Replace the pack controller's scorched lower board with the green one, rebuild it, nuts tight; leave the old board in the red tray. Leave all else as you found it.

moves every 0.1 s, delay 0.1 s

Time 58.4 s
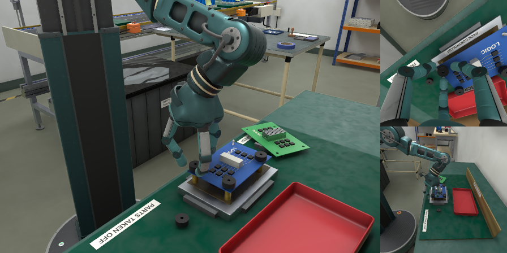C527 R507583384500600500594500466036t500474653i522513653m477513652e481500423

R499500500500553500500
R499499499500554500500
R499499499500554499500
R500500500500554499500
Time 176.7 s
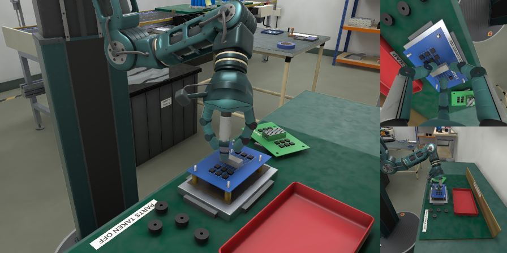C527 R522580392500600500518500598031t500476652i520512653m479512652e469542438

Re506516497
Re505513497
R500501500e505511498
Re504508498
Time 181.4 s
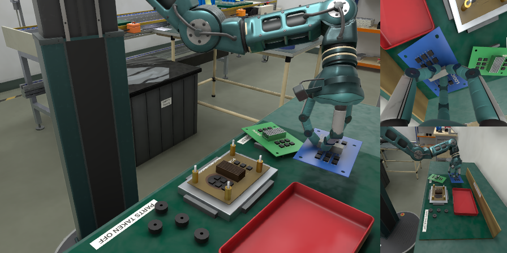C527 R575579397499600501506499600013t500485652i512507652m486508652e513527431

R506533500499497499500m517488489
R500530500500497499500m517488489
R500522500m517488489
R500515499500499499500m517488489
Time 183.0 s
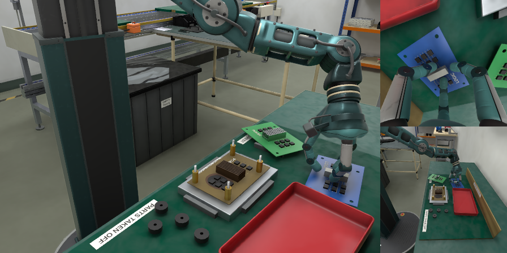C527 R580597398500600500501500600033t500475652i521512652m478512652e519519430

R500492500t500504500i496498500m504497500
R499483500t500503499i497498499m504498499
R499477500t500508497i491495496m510494496
R499473500t500501500i500500501m501499500
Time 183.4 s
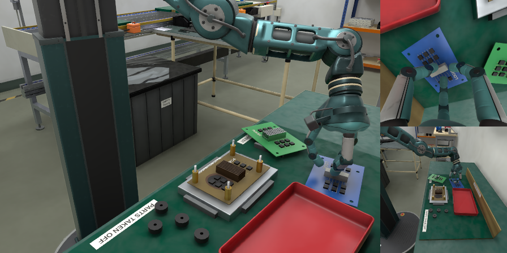C527 R580592398500600500501500600026t500479652i518511652m482510652e518521431

R494472501t500505498i495497498m506496497
R487474503t500498502i502501502m497502502
R475484505t500502500i497498499m503498499
R464494508t500506498i491495496m509495496
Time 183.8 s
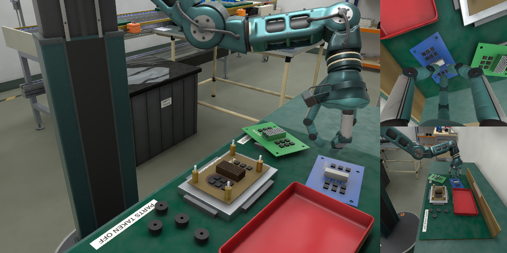C527 R578581398501600500501500600017t500482651i515509651m486508650e513527432

R456500510t500499500i502501501m498501501
R453501510t500497501m495503502
R452501510t500495502
R452501510
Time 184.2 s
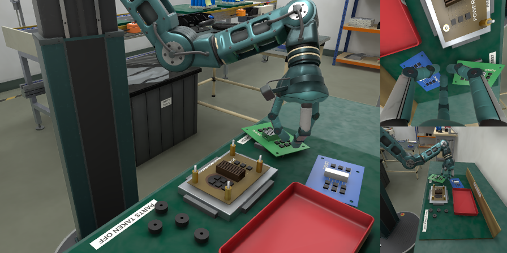C527 R557580403501600500501500600019t500481652i515509652m485509651e498541435

R454501510
R457501509
R462501508
R469501506
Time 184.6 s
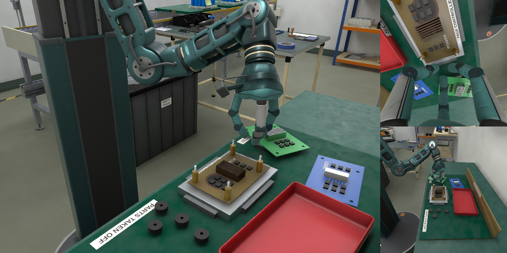C527 R537580408501600500501500600023t500480652i517510652m483510652e481550440

R479501504
R487501503
R494501502
hold
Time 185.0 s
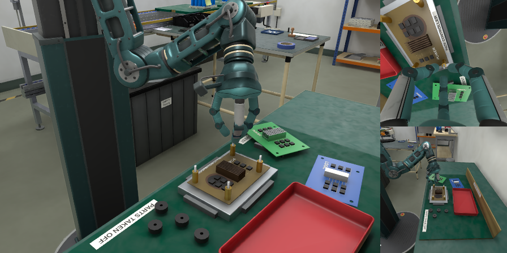C527 R529581409501600500501500600023t500480652i517510652m483510652e472553442

R500500500
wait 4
R500506499
R500512499
R500515500
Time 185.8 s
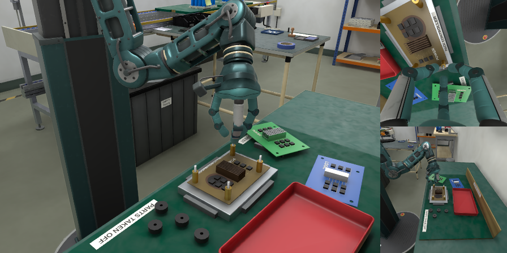C527 R529582409500600500501500600023t500480652i517510652m483510652e471553442

R500516500
R500514500
R500510500t500502500i498499500m502499500
R500506500t500505500i496498500m504498500
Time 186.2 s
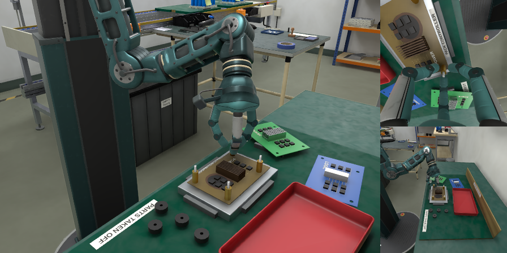C527 R528588409500600500501500600023t500480652i517510652m483510652e469553443

hold
Rt500505500i496498500m504498500
Rt500505500i496498500m504498500
R500500500t500505500i496498500m504498500
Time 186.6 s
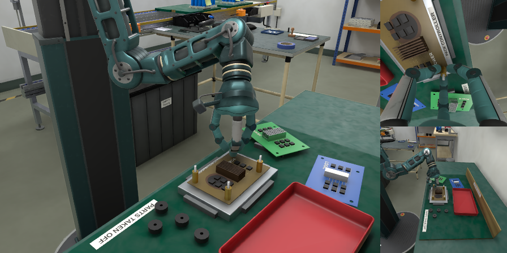C527 R528590409500600500501500600014t500485652i513508652m487508652e468554443

Rt500505500i496498500m504498500
Rt500501499i499499499m502499499
Rt500504498i495497497m506497497
Rt500507496i491495494m510494494
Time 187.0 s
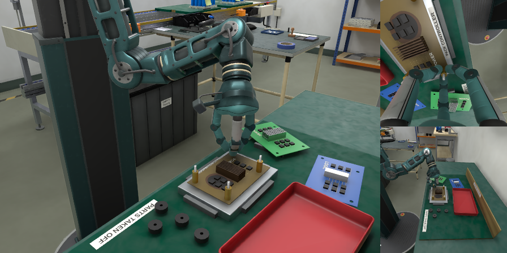C527 R528590409500600500501500600009t500488653i511506653m488507653e468554443

Rt500509495i489494493m511493493
Ri490494494
hold
hold
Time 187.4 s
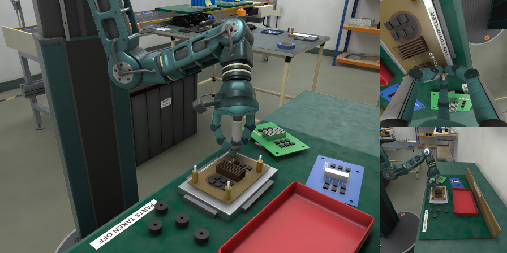C527 R529590409500600500501500600007t500489652i510506651m489506652e468554443

R500491500
R500481500
R500473500
R499471498500499500500
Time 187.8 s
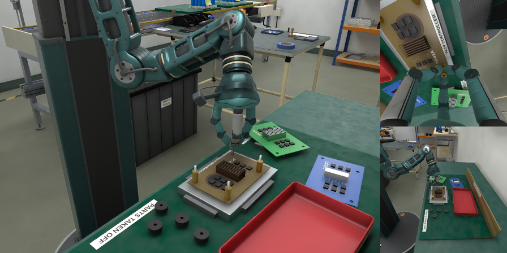C527 R529584409500600500501500600007t500489652i510506651m489506652e469553442

R494476487500498500500
R487483474500498501500
R481491462500498501500
R478497455500498500500
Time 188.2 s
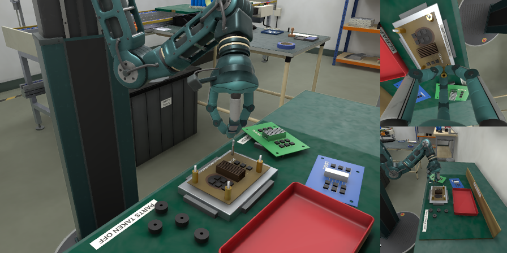C527 R525575402500600500498500600007t500489652i510506651m489506652e472552440

R476500452500498500500
R476500452500498500500
R477500452499498500500
R477500452499498500500
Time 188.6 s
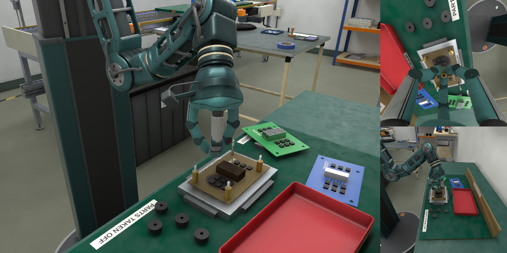C527 R514575380500600501495499600007t500489652i510506651m489506652e470552433

R477500451499498500500
R477500452499498500500
R478501456499498500500
R481505461499498500500
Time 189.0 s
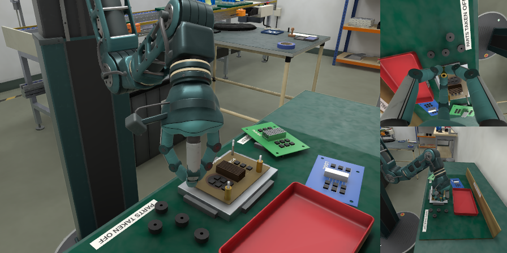C527 R504575359500600501492499600007t500489652i510506651m489506652e469550424

R486516471499498500500i491495495m511493493
R491528482499498500500
R495534492499498500500
R499533499500498500500
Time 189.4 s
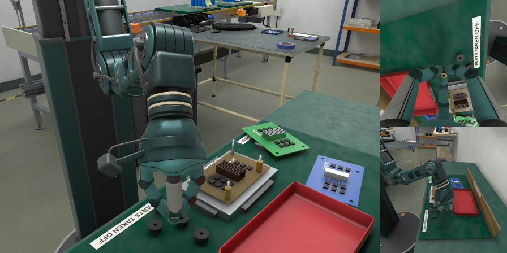C527 R498582348500600500489500599007t500489652i510506651m489506652e467549419

R500526501500498500500
R500518501499498500500
R500509501
hold
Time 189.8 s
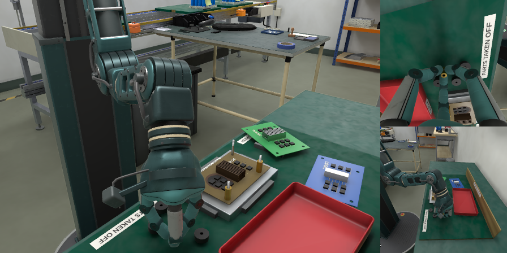C527 R498593348500600500486500599007t500489652i510506651m489506652e465550422

hold
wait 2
R500503500
R500506500
R500505500
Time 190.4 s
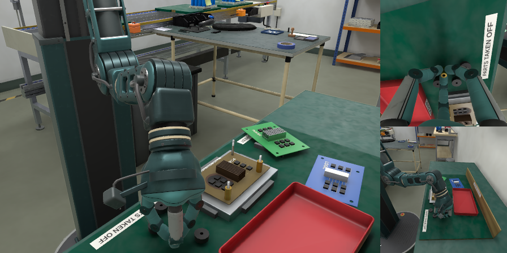C527 R498595348500600500486500599007t500489652i510506651m489506652e465551422

R500503500t500506498i493497497m508495496
R500502500t500502499i498499499m503498499
R500502500t500499500i501500500m499500500
Rm499501500
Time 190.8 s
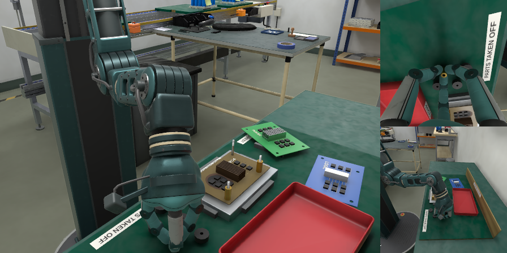C527 R498596348500600500486500599007t500489652i510506652m489506652e464551423

Rt500498500i501501500m498501500
Rt500501500i499500500m501500500
Rt500498500i502501500m498501500
Rt500495500i504503500m496502500
Rt500493500i505503500m495503500
Rt500495500m497502500
